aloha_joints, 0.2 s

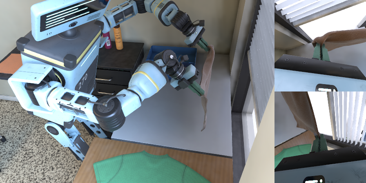R joints 108 18 -80 86 49 -82 -23, 651 -53 330, 71 1 -70, 70 0 71, 3. L joints 125 51 -105 96 66 -57 25, 652 308 321, 71 0 -71, -35 -87 -35, 4. Torso joints 474. Base. Camera 670 -860 1038, -26 71 -66, 96 27 -8
[2.184, 0.898, -1.839, 1.673, 1.147, -0.991, 0.431, 0.04, 1.889, 0.309, -1.402, 1.500, 0.847, -1.424, -0.397, 0.03, 0.474, 0.000, 0.000, 0.000]

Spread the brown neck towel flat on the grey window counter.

[2.183, 0.910, -1.837, 1.674, 1.149, -0.988, 0.417, 0.02, 1.887, 0.329, -1.399, 1.518, 0.850, -1.419, -0.406, 0.00, 0.473, 0.000, 0.000, 0.000]
